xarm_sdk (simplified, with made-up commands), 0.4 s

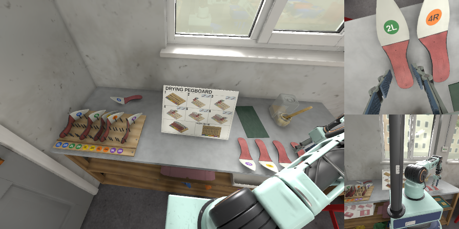R 440 -549 40, 4 -1 -100, -4 100 -1, 56. Base. Head 6 49. Camera -2 143 763, 66 7 -75, 10 -99 0
arm.set_servo_cartesian([439.9, -549.2, 39.9, -179.4, 2.1, -177.6])
arm.set_gripper_position(346)
base.move(0.0, 0.0, 0.0)
head.move(5.8, 48.8)

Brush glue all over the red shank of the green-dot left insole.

arm.set_servo_cartesian([440.0, -549.1, 58.7, -179.4, 2.1, -177.6])
base.move(0.0, -0.1, 0.0)
head.move(5.6, 48.7)
